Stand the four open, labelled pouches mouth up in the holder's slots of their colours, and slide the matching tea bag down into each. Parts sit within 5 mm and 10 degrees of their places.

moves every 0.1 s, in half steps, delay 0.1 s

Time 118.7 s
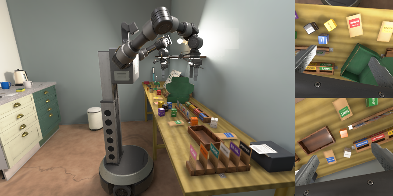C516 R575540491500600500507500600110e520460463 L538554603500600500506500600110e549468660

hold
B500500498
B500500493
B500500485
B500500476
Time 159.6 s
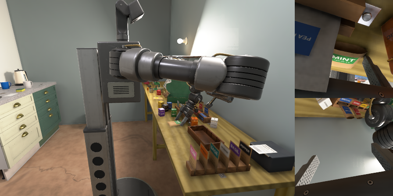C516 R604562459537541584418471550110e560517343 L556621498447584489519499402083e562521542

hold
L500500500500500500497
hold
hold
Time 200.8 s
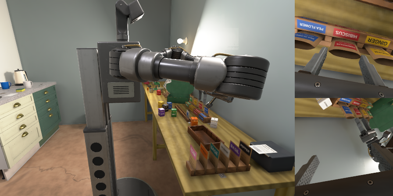C516 R604562459537541584418472550110e560517343 L609592535499600502489498599067e558501557

hold
hold
L500482500e498482499
L497468498
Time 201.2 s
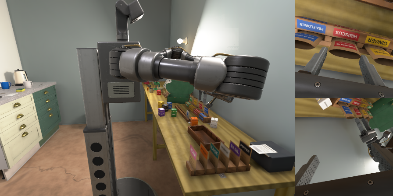C516 R604562460537541584418472550110e560517343 L609592535499600502489498599067e558501557

L479460484498498503500
L457472467496494505500
L435498450495494506500
L415526440494496508500
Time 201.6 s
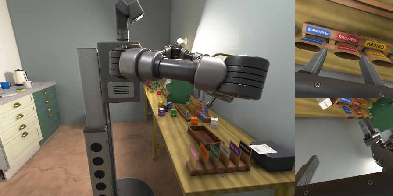C516 R604562459537541584418471550110e560517343 L604586531498600501487499599067e556496559

L399534435494498511500e494522521
L396524438496500512500e497514510
L407522447498502516500e504514495
L427524457499504517500
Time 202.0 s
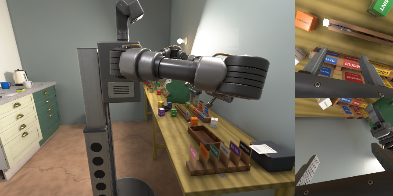C516 R604562460537541584418471550110e560517343 L585591519491600498486501599067e555499563

L457524474499504514500
L481520488
L496512499
hold
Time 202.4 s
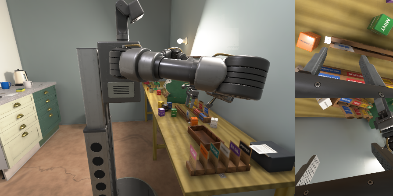C516 R604562459537541584418471550110e560517343 L578595514483599498488500599067e557502561

hold
hold
hold
L498512499502500501500
L498524499
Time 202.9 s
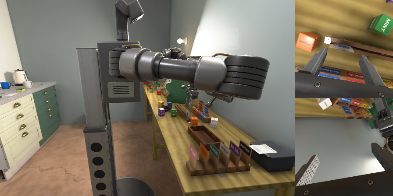C516 R604562459537541584418472550110e560517343 L578596514483599498488500599067e557503561

L496538499
L496544499500498500497
L496540499500498500496
L497528500
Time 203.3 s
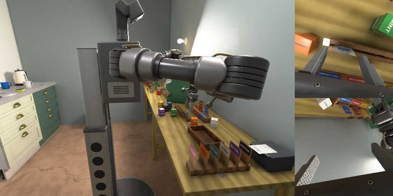C516 R604562459537541584418471550110e560517343 L577602514483598498487500599067e557507559

L499512502500500500497
hold
L500500500500500500497
hold
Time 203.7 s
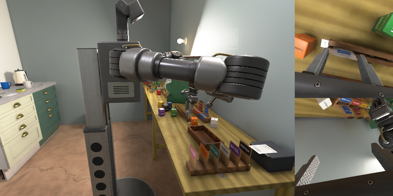C516 R604562460537541584418472550110e560517343 L577606514483598498487499599060e557510559

L500500500500500500497
hold
hold
L498482499
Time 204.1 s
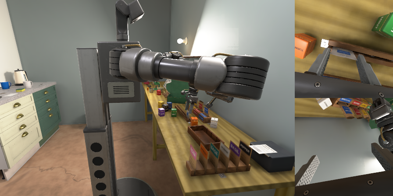C516 R604562460537541584418472550110e560517343 L577606514483598498487499599055e558510559

L500464500
L503438500498502499500e495452506
L513424500500506497500
L542414494500510497500
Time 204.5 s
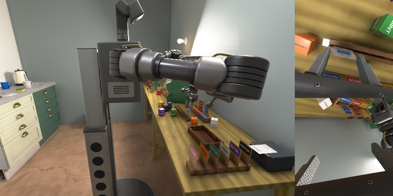C516 R604562460537541584418471550110e560517343 L577600514483598498487500599055e557506560

L570418491501512496500e507428455
L593426488e513430427
L602430485501504498500
L604436486
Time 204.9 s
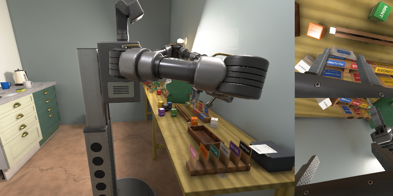C516 R604562460537541584418472550110e560517343 L589584513485599499494500600055e558492553

L597444489503498502500
L578472494505494504500e514504383
L554498496505492504500e510518402
L528512499503494502500e505520444
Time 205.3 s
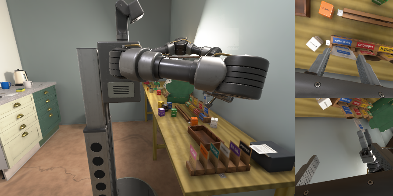C516 R604562460537541584418472550110e560517343 L606574511484599500493499600055e562489531

L512512501
hold
hold
hold
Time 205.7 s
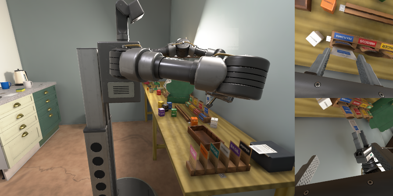C516 R604562460537541584418472550110e560517343 L611575511482598501490497599055e563492523

hold
hold
hold
hold
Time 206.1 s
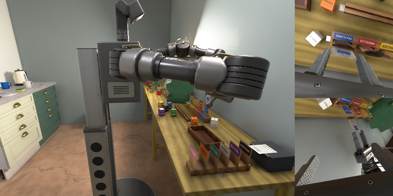C516 R604562459537541584418471550110e560517343 L611575511482598501490497599055e563491523

hold
L497498500
hold
hold
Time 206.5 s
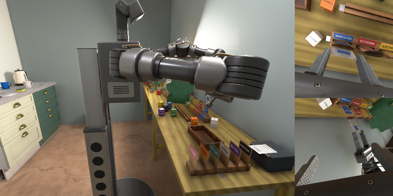C516 R604562459537541584418471550110e560517343 L611575511482598501490497599055e563491523

hold
L499512502500498500500
L499526502
L499540502
L502548501
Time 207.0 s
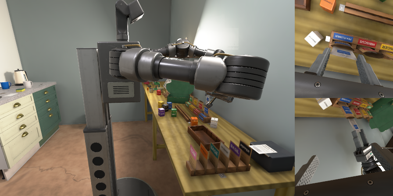C516 R604562459537541584418472550110e560517343 L611578511482598501489497599055e563493524

L500554500
L500554500
L500544500
L500534500501500498512
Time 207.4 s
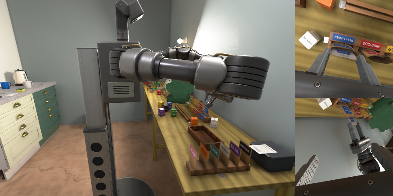C516 R604562459537541584418471550110e560517343 L611588511482598501489497599055e564500524

L500516500
hold
L500500500
hold
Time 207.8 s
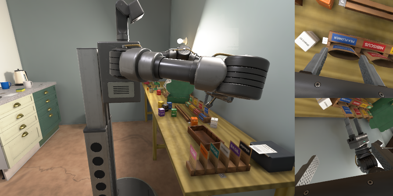C516 R604562459537541584418472550110e560517343 L611592511483598501489497599067e564503524

hold
hold
hold
hold
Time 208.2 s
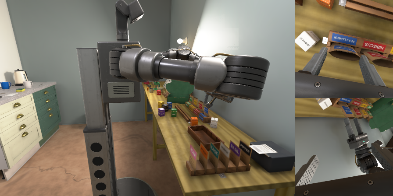C516 R604562459537541584418471550110e560517343 L611592511483598501489497599067e564503524

hold
hold
hold
hold
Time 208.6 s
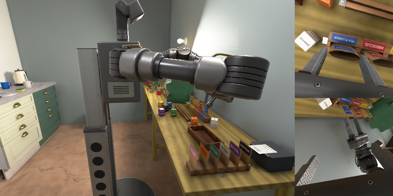C516 R604562459537541584418472550110e560517343 L611592511483598501489497599067e564503524

hold
L499496502
L500482500
L497466500
L482444497
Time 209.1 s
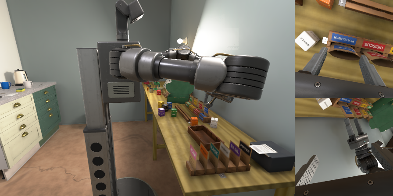C516 R604562460537541584418471550110e560517343 L611591511483598501489497599067e564502524

L464430495
L435426490497502500500e482422577
L414430487497504500540
L413436486499504502540
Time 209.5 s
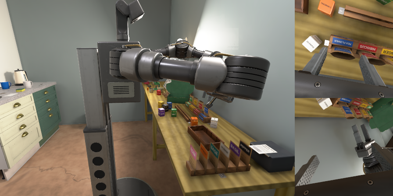C516 R604562459537541584418471550110e560517343 L605579510483599501489497599067e562491533

L429444488499502502540e475440546
L453462492499500502528e480452523
L472478496
L487492497
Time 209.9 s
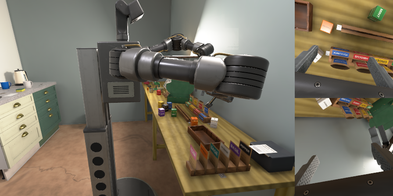C516 R604562460537541584418472550110e560517343 L591568507483599501491498600110e557479544

hold
hold
hold
hold
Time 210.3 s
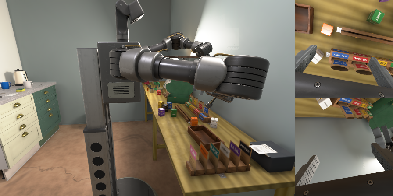C516 R604562460537541584418472550110e560517343 L589567507483599500491498600110e556478545

hold
L512512501500500497473
L526526505499500494500
L548546509500500490500
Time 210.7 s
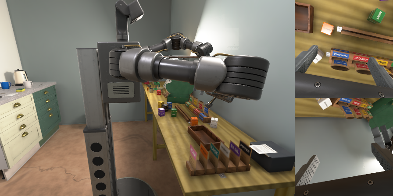C516 R604562459537541584418472550110e560517343 L590568507484599500491498600097e556478545

L569562512501498486500
L586574513501498483500
L590578514499498482500e521574479
L569582512499500484500e517580491
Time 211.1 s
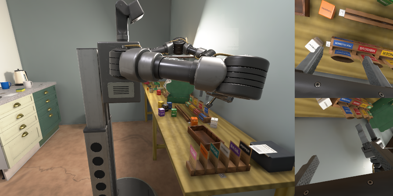C516 R604562459537541584418472550110e560517343 L602579509491600500490499599083e560487542

L540584508500498487500e512578504
L515574504e508564503
L504558501e504546501
L500542500
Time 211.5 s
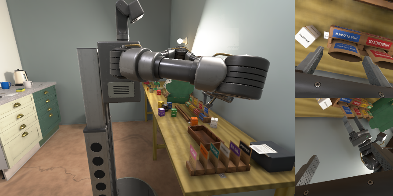C516 R604562460537541584418472550110e560517343 L611596511499600500489500599083e563501540

L500530500
L500516500
hold
hold
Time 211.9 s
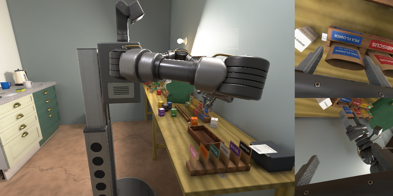C516 R604562459537541584418472550110e560517343 L612601511499600500489500599083e563506539

L498500499500500500482
hold
hold
hold
hold
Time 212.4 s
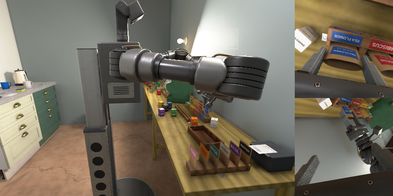C516 R604562459537541584418472550110e560517343 L611601511499600500489500599071e563506539

hold
hold
L500498500500500500490
hold
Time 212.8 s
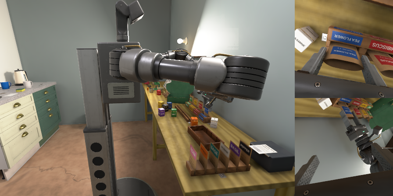C516 R604562459537541584418472550110e560517343 L611601511499600500489500599070e563506539

hold
hold
L499500502500500500504
hold
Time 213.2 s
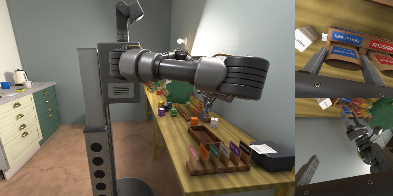C516 R604562460537541584418472550110e560517343 L611601511499600500489500599069e563506539

hold
L500500500500500500504
hold
hold
L500500500500500500515
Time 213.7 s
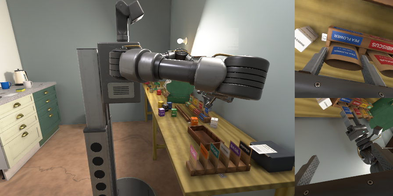C516 R604562460537541584418472550110e560517343 L611601511499600500489500599068e563506539

hold
hold
hold
hold
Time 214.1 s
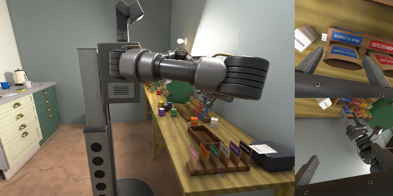C516 R604562459537541584418472550110e560517343 L611601511499600500489500599083e563506539

hold
L500482500
L500464500
L500438500
L494426505
L472434529500494500500
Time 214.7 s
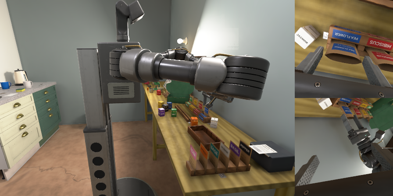C516 R604562460537541584418471550110e560517343 L612597511499600500489500599083e563503540

L448460558500490500527e473460591
L428490581500488500500e464476613
L422510589498488499500
L420518588499488502500
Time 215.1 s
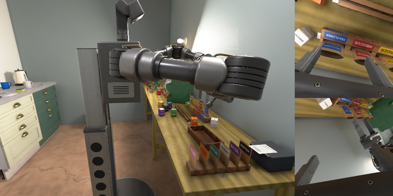C516 R604562459537541584418471550110e560517343 L603586520500600500484500599098e558494555

L429512579499488502500
L444504560502490501500
L459502544502492501500
L477500523
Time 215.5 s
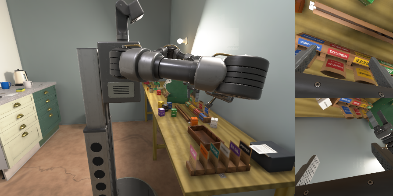C516 R604562460537541584418471550110e560517343 L590589534500600500477500597110e548496575

hold
hold
hold
hold
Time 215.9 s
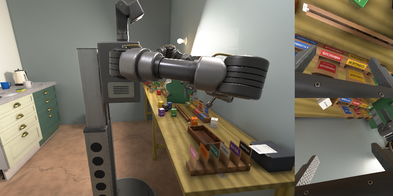C516 R604562460537541584418472550110e560517343 L586589539500600500474500597110e546496578

hold
hold
hold
hold
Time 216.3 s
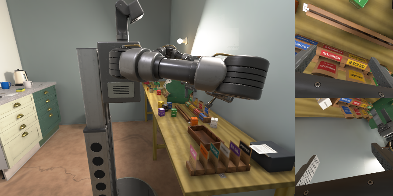C516 R604562460537541584418472550110e560517343 L586589538500600500474500597110e546496578

hold
hold
hold
hold
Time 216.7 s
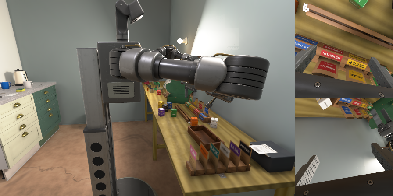C516 R604562460537541584418472550110e560517343 L586589538500600500474500597110e546496578

done
